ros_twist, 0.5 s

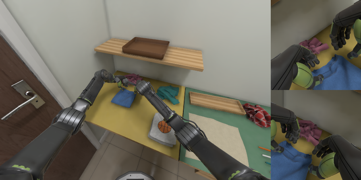R 652 -7 74, 23 28 -93, 95 -28 15, 27, tips 15 26 124, 21 68 125, 4 68 125, -12 69 122, -28 71 109. L 690 77 71, 1 -24 -97, -83 54 -15, 29, tips 15 -25 124, 21 -69 126, 4 -69 125, -12 -69 121, -28 -71 109. Base. Head 0 44. Camera 113 -2 601, 72 0 -70, -1 -100 0

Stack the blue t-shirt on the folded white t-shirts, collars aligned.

right_twist: {linear: {x: -0.004, y: 0.004, z: 0.003}, angular: {x: 0.00, y: 0.00, z: 0.00}}
right_gripper: {position: 0.027}
right_thumb: {thumb_x: 0.000, thumb_y: 0.000, thumb_z: 0.000}
right_index: {index_x: 0.000, index_y: 0.000, index_z: 0.000}
right_middle: {middle_x: 0.000, middle_y: 0.000, middle_z: 0.000}
right_ring: {ring_x: 0.000, ring_y: 0.000, ring_z: 0.000}
right_little: {little_x: 0.000, little_y: 0.000, little_z: 0.000}
left_twist: {linear: {x: -0.006, y: 0.004, z: 0.003}, angular: {x: 0.00, y: 0.00, z: 0.00}}
left_gripper: {position: 0.029}
left_thumb: {thumb_x: 0.000, thumb_y: 0.000, thumb_z: 0.000}
left_index: {index_x: 0.000, index_y: 0.000, index_z: 0.000}
left_middle: {middle_x: 0.000, middle_y: 0.000, middle_z: 0.000}
left_ring: {ring_x: 0.000, ring_y: 0.000, ring_z: 0.000}
left_little: {little_x: 0.000, little_y: 0.000, little_z: 0.000}
cmd_vel: {linear: {x: -0.189, y: 0.059}, angular: {z: -0.102}}
head: {pan: 0.00, tilt: 0.00}
